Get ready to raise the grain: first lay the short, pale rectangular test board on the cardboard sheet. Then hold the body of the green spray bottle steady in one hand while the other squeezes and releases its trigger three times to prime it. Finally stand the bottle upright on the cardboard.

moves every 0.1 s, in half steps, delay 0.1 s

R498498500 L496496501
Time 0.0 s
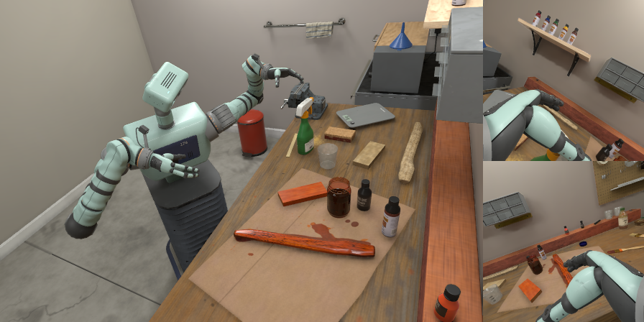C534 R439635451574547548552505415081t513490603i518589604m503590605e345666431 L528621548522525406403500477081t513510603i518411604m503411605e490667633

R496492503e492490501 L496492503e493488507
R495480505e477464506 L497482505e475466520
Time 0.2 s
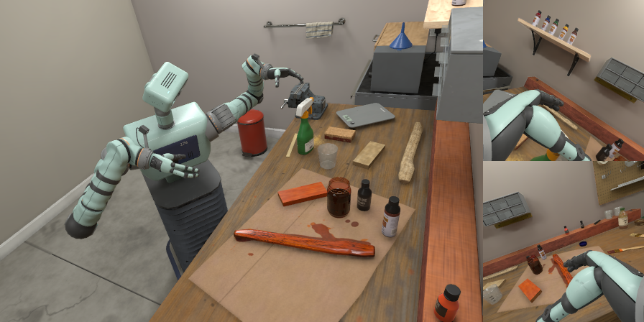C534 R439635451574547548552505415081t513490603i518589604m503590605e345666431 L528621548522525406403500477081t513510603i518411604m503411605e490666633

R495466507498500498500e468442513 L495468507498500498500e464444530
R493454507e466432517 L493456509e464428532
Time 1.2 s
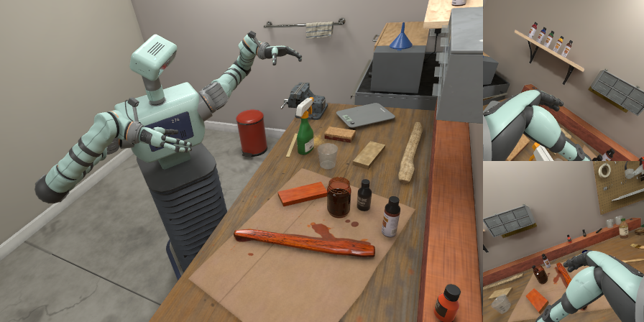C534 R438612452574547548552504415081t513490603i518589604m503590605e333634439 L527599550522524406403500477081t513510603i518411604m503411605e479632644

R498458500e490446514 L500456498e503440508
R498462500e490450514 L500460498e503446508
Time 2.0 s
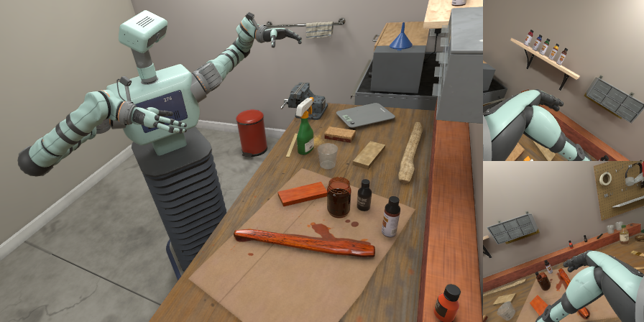C534 R439597451574547548552504415081t513490603i518589604m503590605e328611445 L528583549522525406403500477081t513510603i518411604m503411605e482610647

R498498500 L498496498
hold
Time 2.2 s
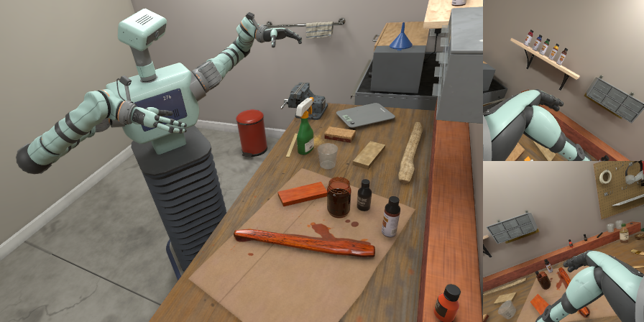C534 R439597451574547548552506415081t513490603i518589604m503590605e328610446 L528583549522525406403500477081t513510603i518411604m503411605e482609647

hold
L496496503
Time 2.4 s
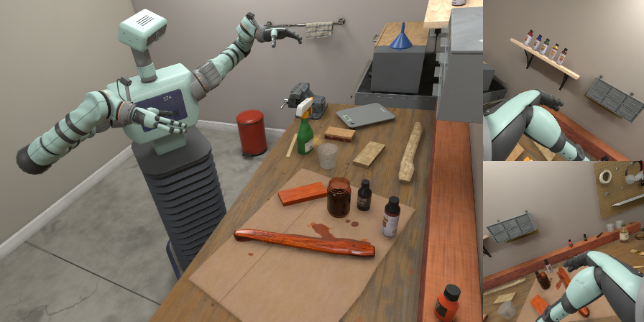C534 R439597451574547548552506415081t513490603i518589604m503590605e328610446 L528583548522525406403500477081t513510603i518411604m503411605e482609647

L499498504496502503500t500498500i500501500m500501500
L505504505492504503500t500494502i500504501m500502500e504526499
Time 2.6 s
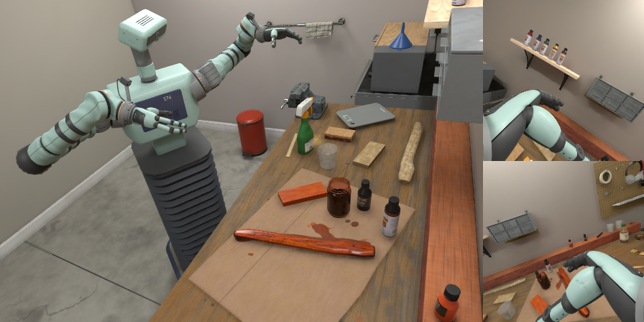C534 R439597451574547548552506415081t513490603i518589604m503590605e328610446 L528583548522525406403500477081t513510603i518411604m503411605e482609647

L515516506486510504500t500497501i500502501e510558496
L530536510481516509500t500501500i500499500m500501500e513598490
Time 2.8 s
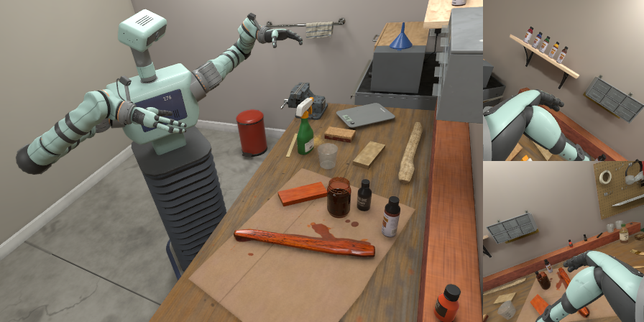C534 R439597451574547548552506415081t513490603i518589604m503590605e328610446 L529585549519522404402498480081t513507604i518413605m503412605e482612647

Re500498500 L544556509481520511500i500499500e507612483
L555574504485524508500
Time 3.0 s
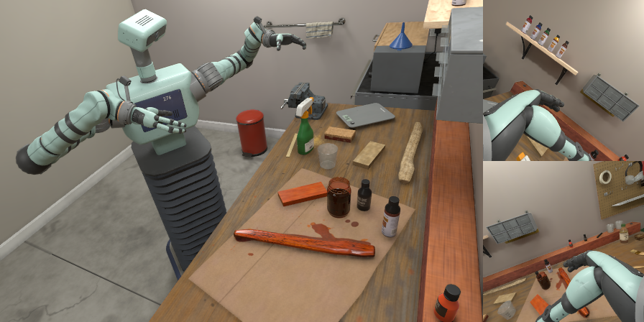C534 R439597451574547548552506415081t513490603i518589604m503590605e328610446 L533590549512515402401493487081t513508604i518412605m503412605e484622646

L561582499493524505500
L564582492500520502500
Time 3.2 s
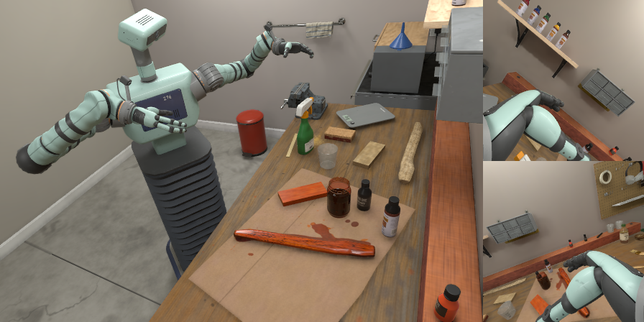C534 R439597451574547548552506415081t513490603i518589604m503590605e328609446 L540599549502510401401489497081t513509604i518413605m503412605e484634644

L563580486506516499500
L564578480512516498500e530528469
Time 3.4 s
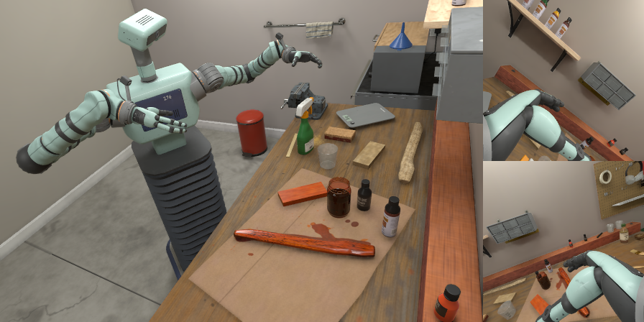C534 R439597451574547548552506415081t513490603i518589604m503590605e328610446 L547608548494510401401489505081t513509604i518413605m503412605e485639641

L563576476516514496500e539524462
L565576474517512493500
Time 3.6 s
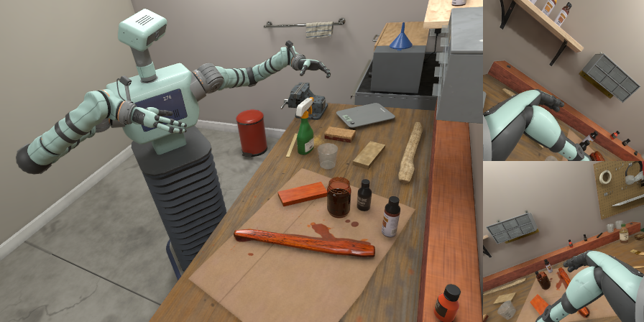C534 R439597451574547548552505415081t513490603i518589604m503590605e328610446 L554617545488515402401490511081t513509604i518413605m503412605e488643638

L564574472519512493500
L562572470521512493500
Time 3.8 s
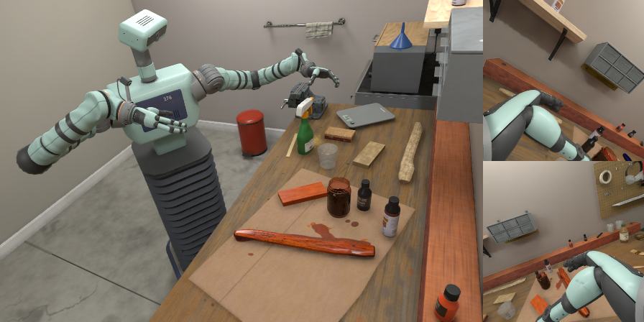C534 R439597451574547548552506415081t513490603i518589604m503590605e328610446 L561627542483521404402491515081t513509604i518413605m503412605e492646633

L560572468523512492500
L562572466525510490500
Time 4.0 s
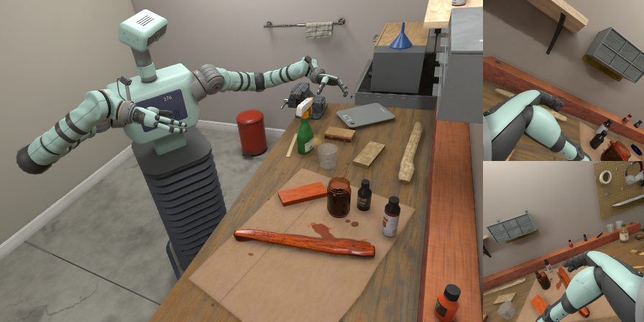C534 R439597451574547548552505415081t513490603i518589604m503590605e328610446 L568636538479529407402493520081t513509604i518413605m503412605e498647627

L561570464526510488500
L561570464528510487500
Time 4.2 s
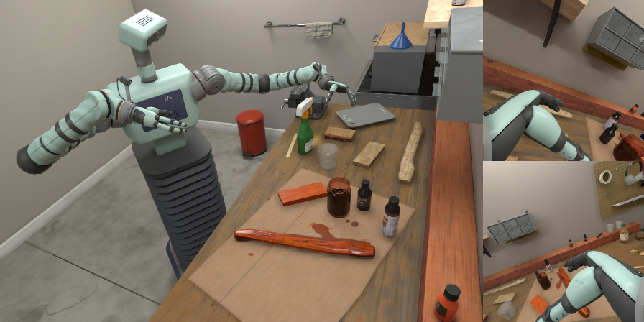C534 R439597451574547548552505415081t513490603i518589604m503590605e328610446 L575645534476538411403494524081t513509604i518413605m503412605e503648621

L561570462530510487500
L561570460530510485500
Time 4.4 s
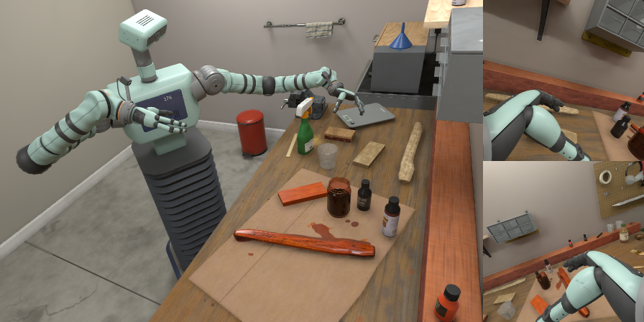C534 R439597451574547548552506415081t513490603i518589604m503590605e328610446 L582654530474548416404496528081t513509604i518413605m503412605e508648613

L559568461530508485500
L555566461532508485500
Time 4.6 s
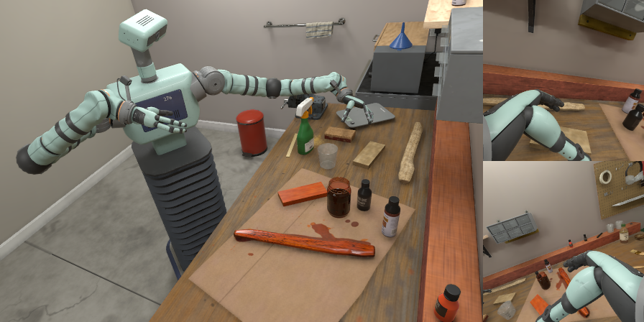C534 R439597451574547548552506415081t513490603i518589604m503590605e328610446 L589662525473558423405498532081t513509604i518413605m503412605e513647603

L545558467528508487500
L529544477521504491500
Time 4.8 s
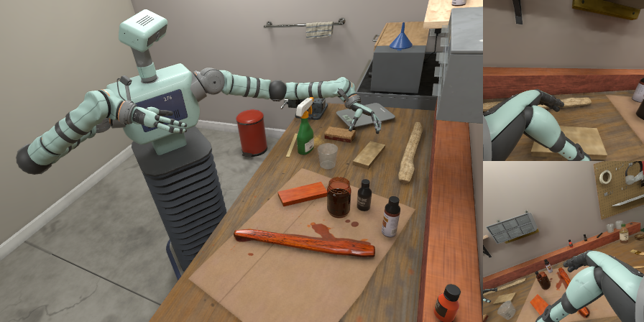C534 R439597451574547548552506415081t513490603i518589604m503590605e328610446 L595670520473567431406499535081t513509604i518413605m503412605e517646592

L514526488511502494500
L504510497506500497500
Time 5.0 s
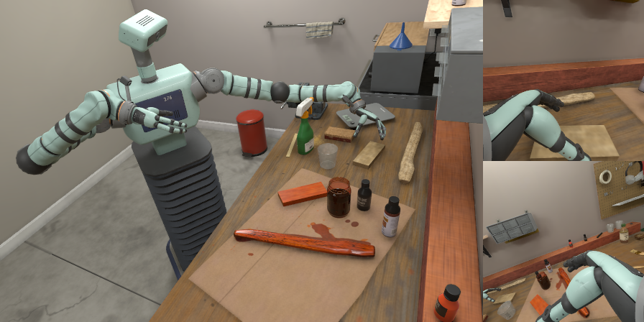C534 R439597451574547548552506415081t513490603i518589604m503590605e328610446 L598675518474572436407499537081t513509604i518413605m503412605e519645583

hold
hold
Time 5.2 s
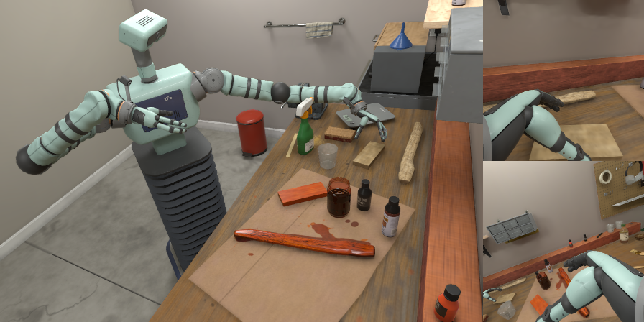C534 R439597451574547548552506415081t513490603i518589604m503590605e328610446 L598676518474573437407499537081t513509604i518413605m503412605e519644581

L498494502
hold
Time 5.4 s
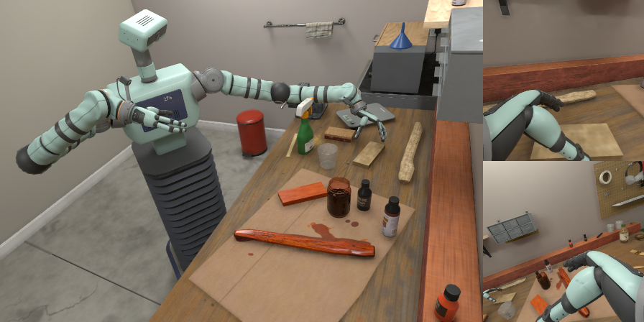C534 R439597451574547548552505415081t513490603i518589604m503590605e328610446 L598676518475573437407499537081t513509604i518413605m503412605e519644581

hold
hold
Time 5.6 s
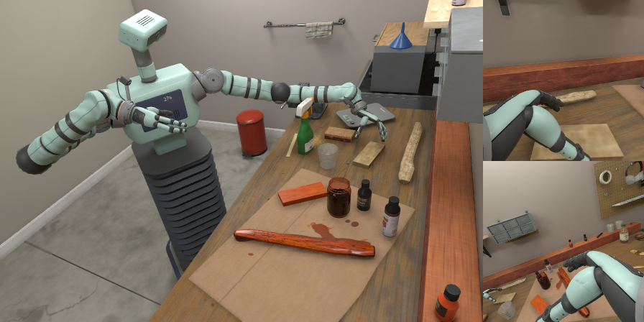C534 R439597451574547548552506415081t513490603i518589604m503590605e328610446 L598676518475573437407499537081t513509604i518413605m503412605e519644581

hold
L494494503
L492492503
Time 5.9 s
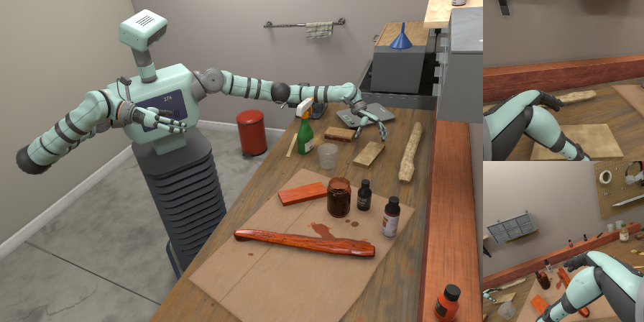C534 R439597451574547548552506415081t513490603i518589604m503590605e328610446 L598676518475573437407499537081t513509604i518413605m503412605e519644581

hold
hold
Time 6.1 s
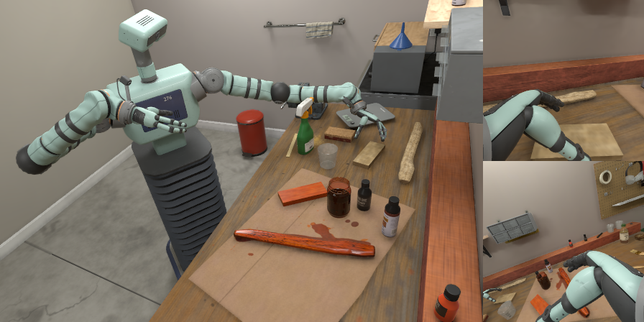C534 R439597451574547548552506415081t513490603i518589604m503590605e328610446 L598676518475573437407499537081t513509604i518413605m503412605e519645582

hold
L496510488
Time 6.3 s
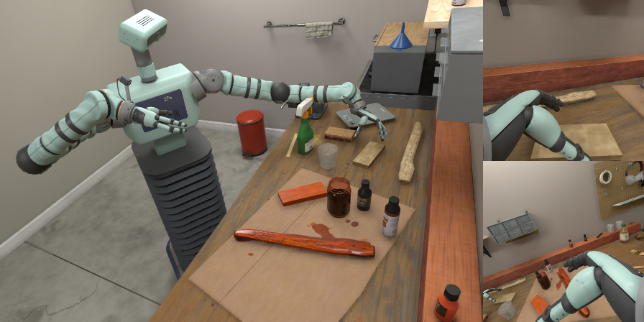C534 R439597451574547548552505415081t513490603i518589604m503590605e328610446 L598676518475573437407499537081t513509604i518413605m503412605e519645582

L495528479498500500500t500495501i500504501m500502500
L492544473t500498500i500502500
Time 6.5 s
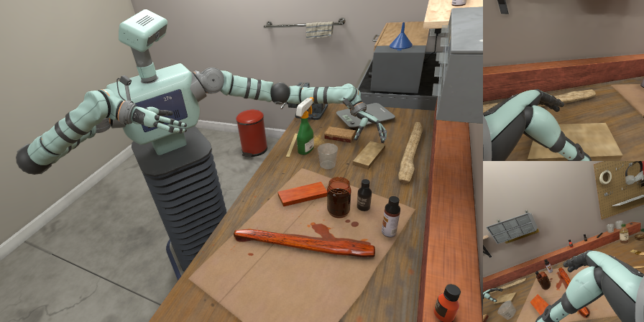C534 R439597451574547548552505415081t513490603i518589604m503590605e328610446 L598678516474573437407499537081t513509604i518413605m503412605e519645581

L488556474t500494501i500504501m500503500
L489548481t500501500i500499500m500501500
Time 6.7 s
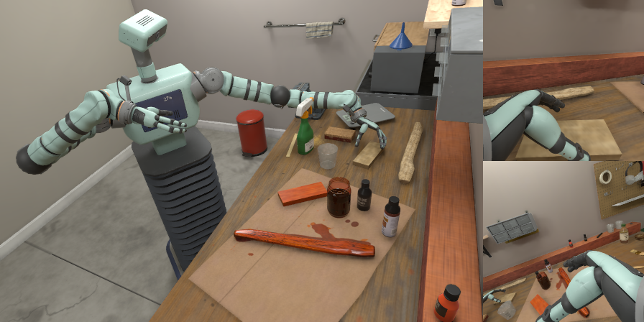C534 R439597451574547548552506415081t513490603i518589604m503590605e328610446 L597684513474573436407499537079t513506604i518416606m503414605e519647577

L493532491
L496516499
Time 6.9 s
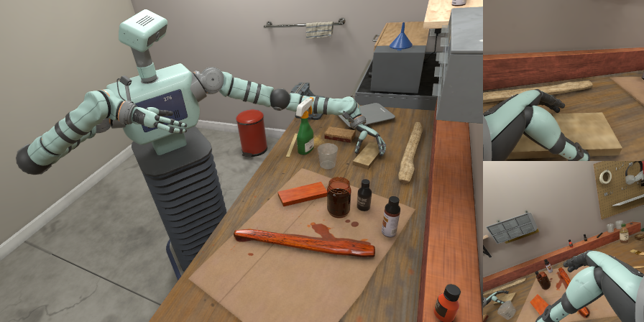C534 R439597451574547548552506415081t513490603i518589604m503590605e328610446 L596689511474573436407499537078t513506605i518415606m503415605e518649574

hold
L496496503500498500500
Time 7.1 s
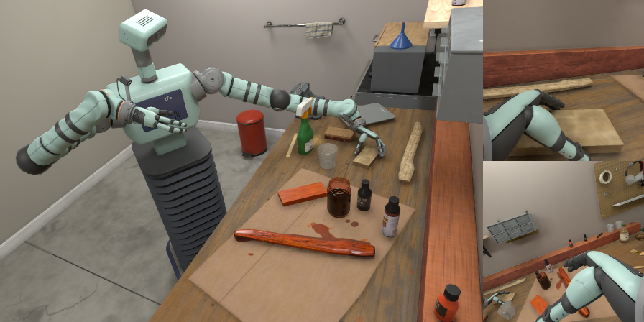C534 R439597451574547548552505415081t513490603i518589604m503590605e328610446 L596691511474573436407500537080t513507604i518415605m504415605e518649572

hold
L496496501
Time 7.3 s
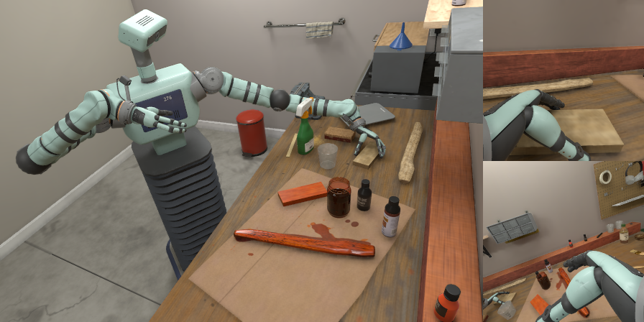C534 R439597451574547548552505415081t513490603i518589604m503590605e328610446 L596691511475573436407500536080t513507604i518415606m504414605e518649572

hold
Lt500497500m499503500
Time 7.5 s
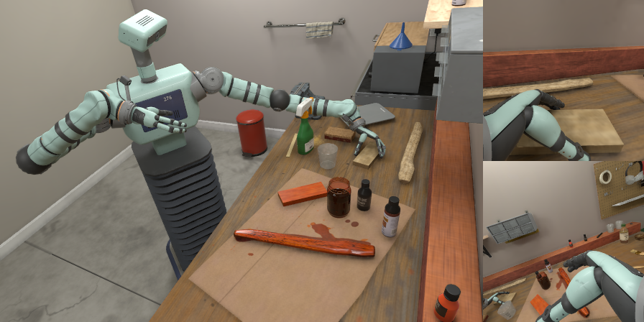C534 R439597451574547548552506415081t513490603i518589604m503590605e328610446 L596691511475573436407500536080t513507604i518415606m504414605e518649572

Lt500491500i500506500m500509500
Lt500488500i500510500m500512500
L496498501t500489499i500509499m500512500
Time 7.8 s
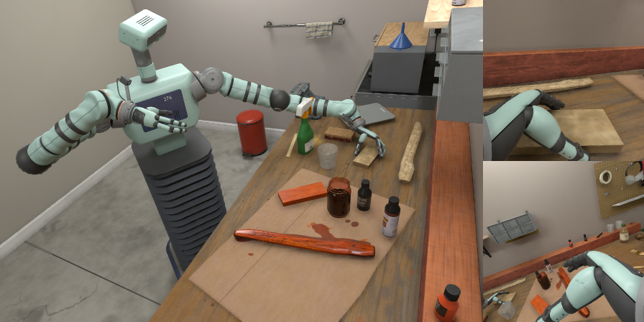C534 R439597451574547548552506415081t513490603i518589604m503590605e328610446 L596691511475573436407500536075t513504605i518416606m504417605e518649572

Lt500503500i500509499m499505500
Lt500501500i500500499m499501500
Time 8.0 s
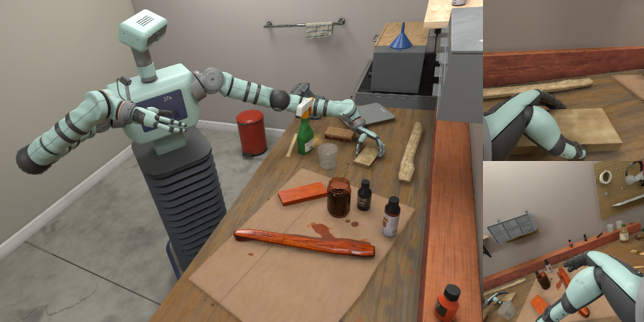C534 R439597451574547548552506415081t513490603i518589604m503590605e328610446 L596691511475573436407500536064t513499604i518424606m504421605e517649572

Lt500487500i500504500m499504500
Lt501472498i500509501m499506500
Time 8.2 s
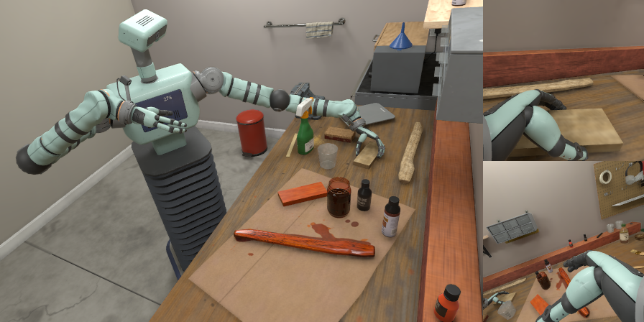C534 R439597451574547548552505415081t513490603i518589604m503590605e328610446 L596691511475573436407500536065t513502604i518426605m504422605e517649572

Lt502466496i499518500m500511500
L496494503t502470496i499519499m500512499
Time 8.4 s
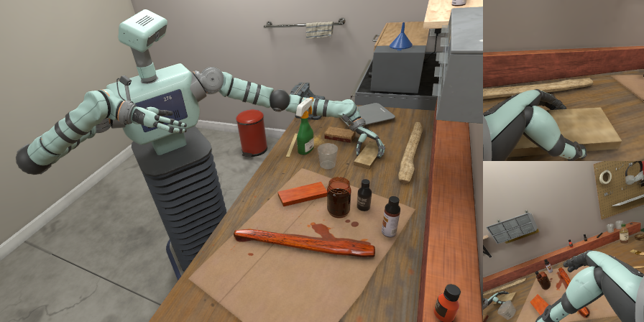C534 R439597451574547548552505415081t513490603i518589604m503590605e328610446 L596691511475573436407500536061t513497604i518425605m504422605e517649572

L494480503t502470496i499521498m500514499
L492462503
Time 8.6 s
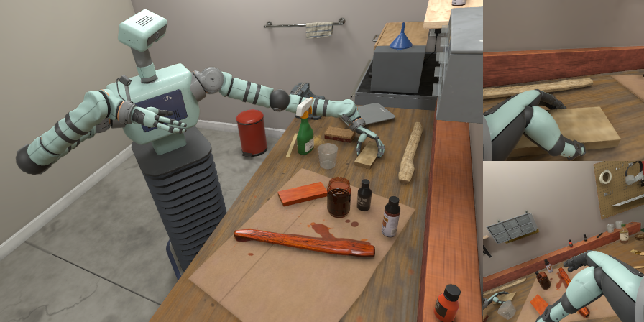C534 R439597451574547548552505415081t513490603i518589604m503590605e328610446 L596691511475573436407500536059t513496605i517425606m504422605e517649573

L481442509i500520498
L468432513t502469495i500519498
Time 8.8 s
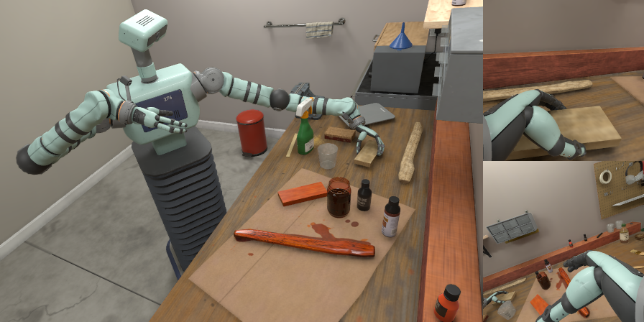C534 R439597451574547548552506415081t513490603i518589604m503590605e328610446 L596688512475573436407499536059t513496605i517426605m504423605e517650576

L466440513
L471456511
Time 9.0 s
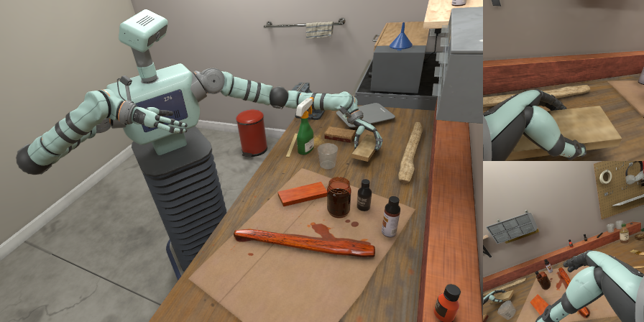C534 R439597451574547548552506415081t513490603i518589604m503590605e328610446 L593681513475573436407499536059t513496605i517426605m504423605e517650584

L484476504
L494490501
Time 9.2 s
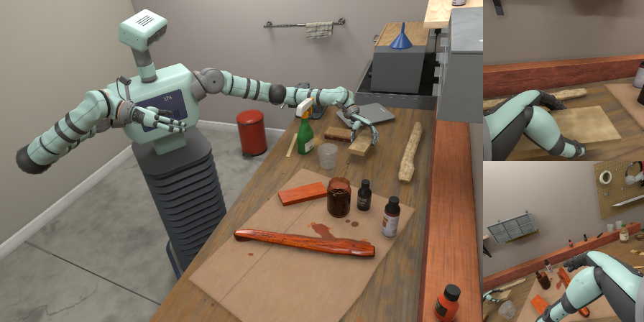C534 R439597451574547548552505415081t513490603i518589604m503590605e328610446 L590676514475573436407500536059t513496605i518426605m504423605e516649589

L498496500500502500500
hold
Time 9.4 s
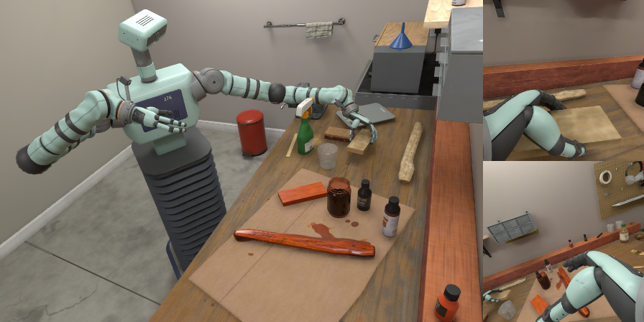C534 R439597451574547548552506415081t513490603i518589604m503590605e328610446 L589676514475573436407499536059t513496605i518426605m504423605e516649590

hold
L494478503
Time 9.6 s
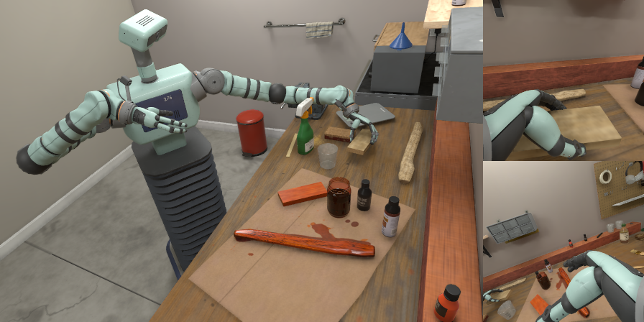C534 R439597451574547548552506415081t513490603i518589604m503590605e328610446 L590676514475573436407499537059t513496605i518426605m504423605e516649590

L492456501
L487430496
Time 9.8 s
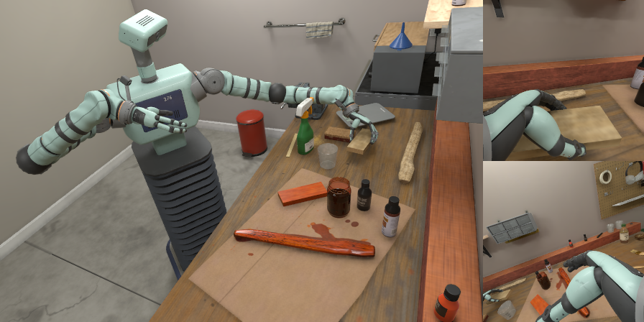C534 R439597451574547548552506415081t513490603i518589604m503590605e328610446 L589674514475573436407499537059t513496605i518426605m504423605e517648590

L480412491
L461408484
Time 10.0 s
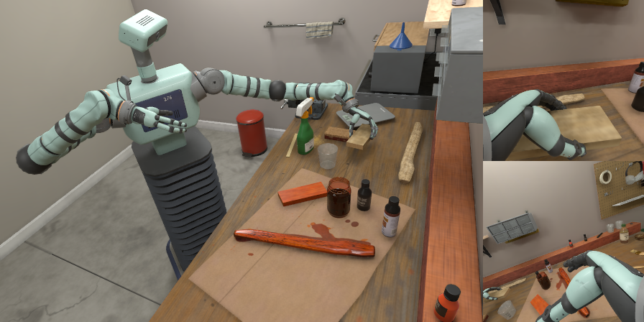C534 R439597451574547548552505415081t513490603i518589604m503590605e328610446 L588668514475573436407499537059t513496605i518426605m504423605e517645592

L442414479
L425432471
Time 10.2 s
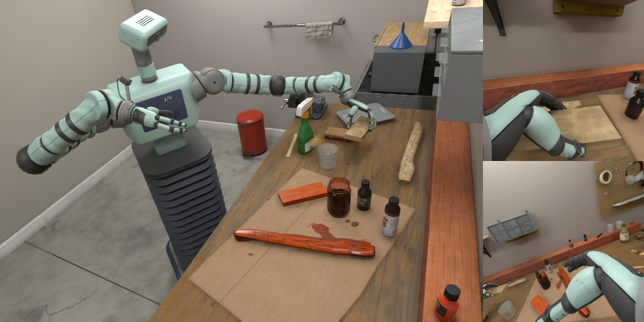C534 R439597451574547548552506415081t513490603i518589604m503590605e328610446 L585658512475573436407500536059t513496605i518426605m504423605e518640595

L412450465
L405468460498502500500
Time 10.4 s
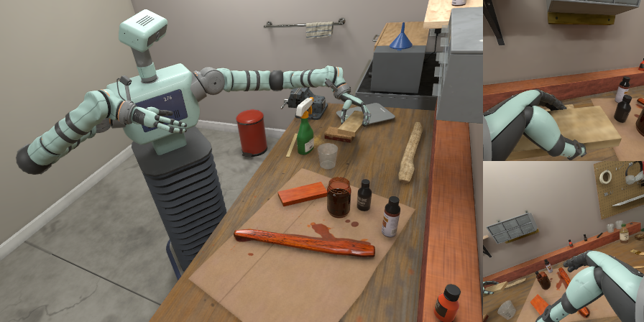C534 R439597451574547548552506415081t513490603i518589604m503590605e328610446 L577651508475573436407500536059t513496605i518426605m504423605e518636599

L402482458e498492510
L402492457
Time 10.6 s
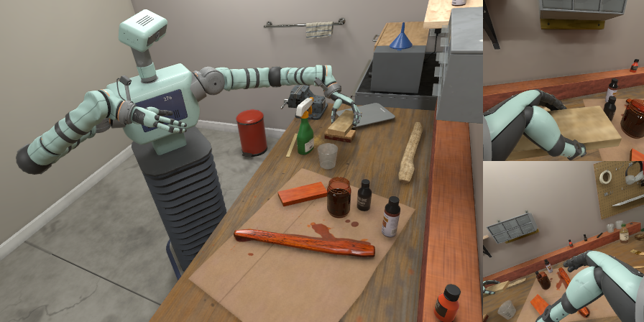C534 R439597451574547548552506415081t513490603i518589604m503590605e328610446 L567647504475573436407500536059t513496605i518426605m504423605e518633602

L404500454
L404504452
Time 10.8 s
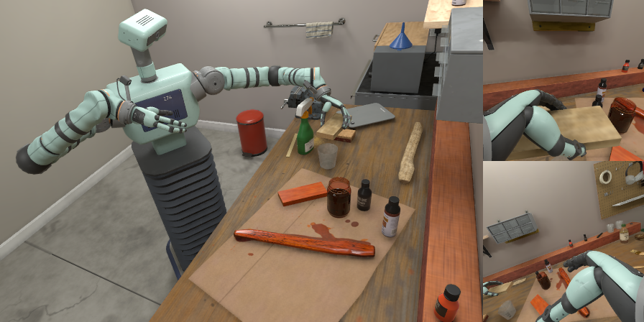C534 R439597451574547548552506415081t513490603i518589604m503590605e328609446 L556647499475573436407500536059t513496605i518426605m504423605e518633603

L405508452e506518471
L407510452500504500500e506528461
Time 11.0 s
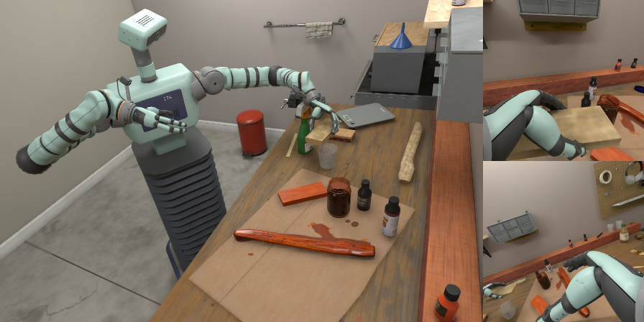C534 R439597451574547548552506415081t513490603i518589604m503590605e328610446 L546648494475573436407500537059t513496605i518426605m504423605e518633601

L409512449
L411516445
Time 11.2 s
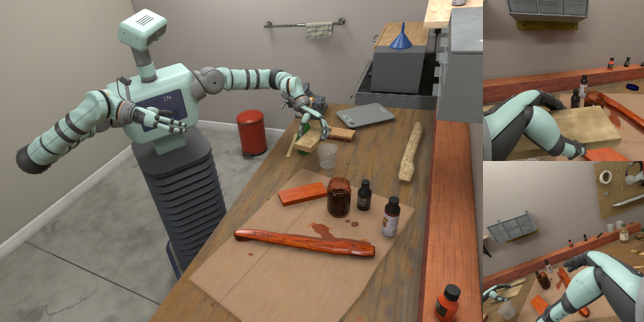C534 R439597451574547548552506415081t513490603i518589604m503590605e328609446 L536649488474573436407500537059t513496605i518426605m504423605e519636597

L412518443
L414518443t501469495
